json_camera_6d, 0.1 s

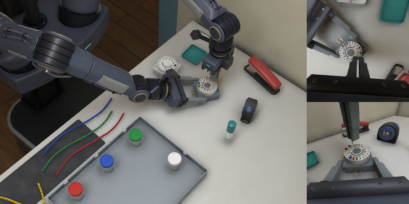R 151 -39 1417, 90 1 44, 26 80 -55, 74. L 199 -85 1384, -1 57 82, 62 -64 45, 5. Camera 1966, 0 -57 -82
{"right": {"position": [0.151, -0.039, 1.417], "rotation": [0.353, -0.604, -0.715, 0.257, 0.797, -0.547], "gripper": 0.074}, "left": {"position": [0.199, -0.085, 1.384], "rotation": [-0.782, -0.517, 0.349, 0.624, -0.641, 0.448], "gripper": 0.005}}

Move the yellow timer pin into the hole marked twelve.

{"right": {"position": [0.151, -0.039, 1.417], "rotation": [0.354, -0.604, -0.714, 0.257, 0.797, -0.547], "gripper": 0.064}, "left": {"position": [0.205, -0.083, 1.384], "rotation": [-0.579, -0.675, 0.457, 0.815, -0.474, 0.334], "gripper": 0.000}}
